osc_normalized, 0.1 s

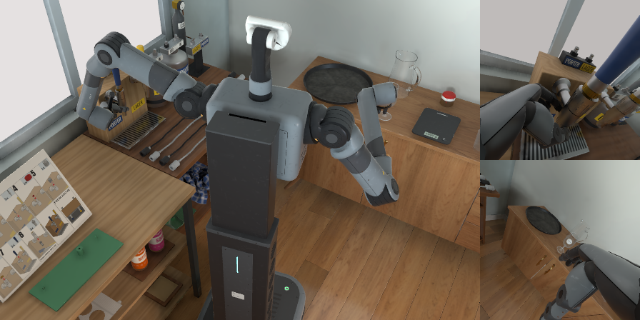R 512 -324 212, 0 0 -100, 100 0 0, 96, tips 17 -13 122, 29 106 123, 6 107 125, -18 107 121. L 298 657 187, 81 -30 -50, -25 -96 16, 13, tips 17 -25 123, 25 -67 125, 6 -44 74, -13 -40 66. Base. Camera -1064 -322 1395, 69 24 -68, 32 -95 -1

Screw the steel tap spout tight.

[0.000, 0.000, 0.000, 0.000, 0.000, 0.000, -1.00, 0.000, 0.000, 0.000, 0.000, 0.000, 0.000, 0.000, 0.000, 0.000, 0.000, 0.000, 0.000, 0.000, 0.000, 0.000, 0.000, 0.000, 0.000, 0.74, 0.000, 0.015, 0.000, -0.001, 0.007, 0.000, 0.000, 0.000, 0.000, 0.000, 0.000, 0.000, 0.000, 0.000, 0.000]
